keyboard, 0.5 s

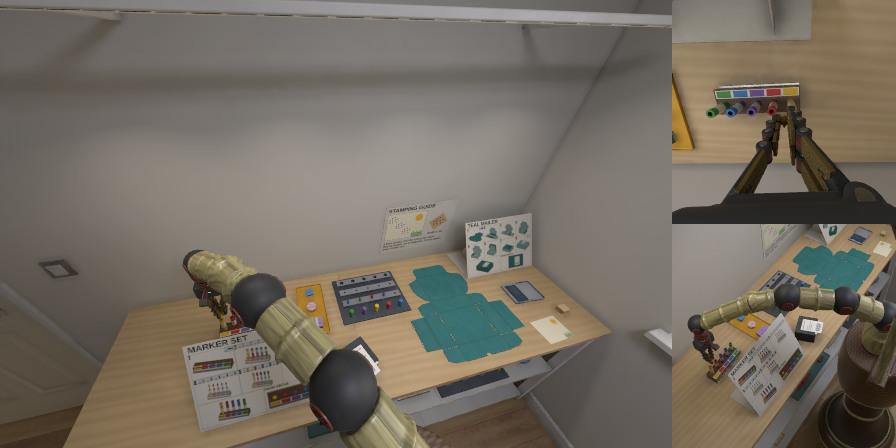R -448 858 560, 0 100 1, -96 1 -26, 10. Base. Camera 1015, 0 60 80, 100 -1 0

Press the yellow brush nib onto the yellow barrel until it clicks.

> a13 r1 s4 x10
